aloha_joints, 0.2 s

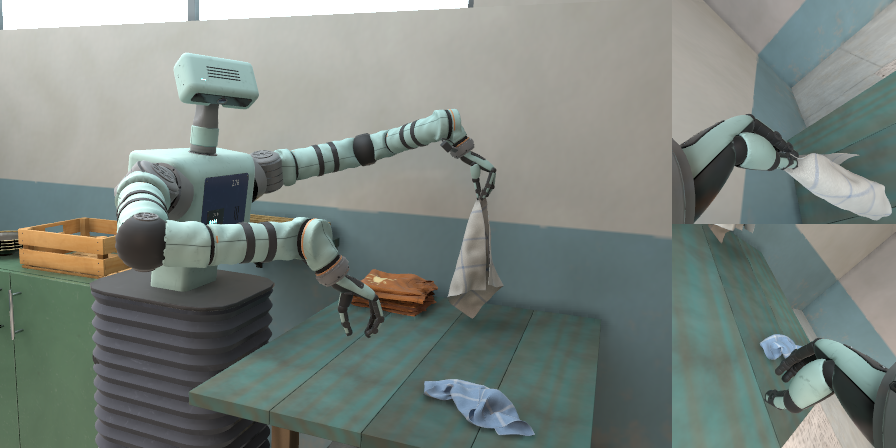R joints 60 67 -55 110 79 -65 50, 526 -195 936, 0 0 -100, 88 48 0, 23, tips 13 22 104, 18 57 106, 4 57 105. L joints 93 68 -64 74 100 -92 71, 643 343 1146, 1 0 -100, -96 -27 -1, 0, tips 12 -35 106, 19 -41 105, 4 -42 107. Torso joints 250. Base. Camera 926 -1256 1324, -39 91 -16, 92 40 3
[1.631, 1.191, -1.109, 1.295, 1.737, -1.611, 1.233, 0.00, 0.012, -0.035, 0.106, 0.019, -0.041, 0.105, 0.004, -0.042, 0.107, 1.050, 1.163, -0.964, 1.922, 1.385, -1.141, 0.864, 0.28, 0.013, 0.022, 0.104, 0.018, 0.057, 0.106, 0.004, 0.057, 0.105, 0.250, 0.000, 0.000, 0.000]

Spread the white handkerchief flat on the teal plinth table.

[1.650, 1.189, -1.100, 1.340, 1.772, -1.639, 1.241, 0.01, 0.014, -0.049, 0.102, 0.017, -0.033, 0.102, 0.004, -0.035, 0.104, 1.050, 1.163, -0.964, 1.923, 1.385, -1.141, 0.864, 0.28, 0.013, 0.021, 0.104, 0.018, 0.058, 0.106, 0.004, 0.057, 0.105, 0.250, 0.000, 0.000, 0.000]
